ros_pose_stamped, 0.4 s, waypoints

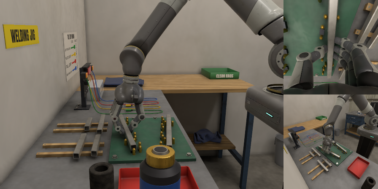R 562 -204 47, 11 2 -99, 98 17 12, 15, tips 0 -20 175, 30 17 178, 0 18 178, -30 18 177. Base. Camera 548 740 417, -5 -97 -25, -100 5 0
pose: {position: {x: 0.5620, y: -0.2041, z: 0.0475}, orientation: {x: 0.644, y: 0.763, z: 0.045, w: 0.036}}
gripper: {position: 0.0146}
thumb: {thumb_x: 0.0000, thumb_y: -0.0202, thumb_z: 0.1752}
index: {index_x: 0.0303, index_y: 0.0174, index_z: 0.1779}
middle: {middle_x: 0.0000, middle_y: 0.0178, middle_z: 0.1775}
ring: {ring_x: -0.0303, ring_y: 0.0178, ring_z: 0.1775}
base: {forward: 0.0000, left: 0.0000, turn_left: 0.000}

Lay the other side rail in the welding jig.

pose: {position: {x: 0.5622, y: -0.2043, z: 0.0421}, orientation: {x: 0.644, y: 0.763, z: 0.045, w: 0.037}}
gripper: {position: 0.0167}
thumb: {thumb_x: 0.0000, thumb_y: -0.0219, thumb_z: 0.1752}
index: {index_x: 0.0303, index_y: 0.0191, index_z: 0.1779}
middle: {middle_x: 0.0000, middle_y: 0.0194, middle_z: 0.1775}
ring: {ring_x: -0.0303, ring_y: 0.0194, ring_z: 0.1776}
